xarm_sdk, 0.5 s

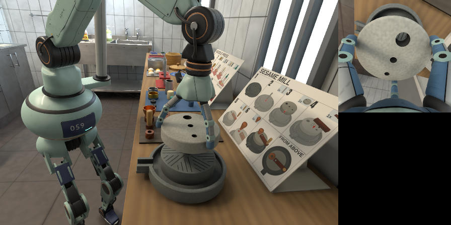R 565 95 163, 0 0 -100, 78 62 0, 142, tips 0 -88 143, 72 41 145, -73 42 145. Base. Camera 807 -280 421, -59 68 -44, 74 67 5
arm.set_servo_cartesian([564.8, 94.7, 163.2, -179.9, -0.2, 128.3])
arm.set_gripper_position(850)
arm.move_thumb(0.0, -88.1, 142.7)
arm.move_index(72.2, 40.9, 145.2)
arm.move_middle(-73.3, 41.5, 144.6)
base.move(0.0, 0.0, 0.0)

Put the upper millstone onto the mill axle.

arm.set_servo_cartesian([565.3, 95.6, 164.3, -178.8, 0.1, 127.3])
arm.set_gripper_position(834)
arm.move_thumb(0.0, -48.8, 150.2)
arm.move_index(18.1, 10.5, 148.0)
arm.move_middle(-18.0, 11.3, 148.1)
